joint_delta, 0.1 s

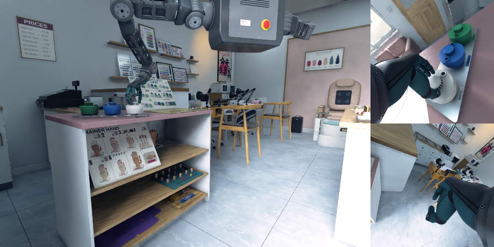R joints 98 70 -75 110 76 -81 40, 544 -333 1260, 1 0 -100, 100 -1 1, 11, tips 17 29 107, 17 65 108, 7 44 74, -10 40 66. L joints 56 97 -99 123 55 -88 165, 219 539 884, 0 0 -100, 61 -79 -1, 48, tips 15 -15 124, 23 -78 125, 7 -79 125, -10 -40 66. Torso joints 428. Base. Camera -900 531 916, 96 -25 -15, -25 -97 0

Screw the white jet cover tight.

R500501500501500500500501t500499500i500500500m500500500r500500499 L505483507468559489549499t500500500i500500500m500500500r500500499 B500500500
